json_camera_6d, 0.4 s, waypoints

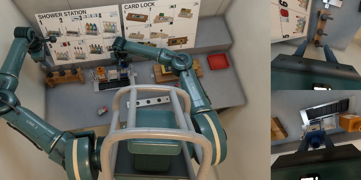R -73 -141 1064, 0 34 94, -99 14 -5, 44. L -448 -156 947, 1 33 94, 15 93 -33, 58. Base. Camera 1089, 0 -35 -94
{"right": {"position": [-0.073, -0.141, 1.064], "rotation": [0.147, 0.929, -0.338, -0.989, 0.138, -0.051], "gripper": 0.044}, "left": {"position": [-0.448, -0.156, 0.947], "rotation": [0.989, -0.143, 0.043, 0.150, 0.931, -0.332], "gripper": 0.058}, "base": [0.000, 0.000, 0.000]}

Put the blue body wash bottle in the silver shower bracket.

{"right": {"position": [-0.074, -0.139, 1.069], "rotation": [0.147, 0.930, -0.338, -0.989, 0.138, -0.051], "gripper": 0.030}, "left": {"position": [-0.448, -0.156, 0.947], "rotation": [0.989, -0.142, 0.046, 0.149, 0.928, -0.340], "gripper": 0.058}, "base": [0.000, 0.000, 0.000]}
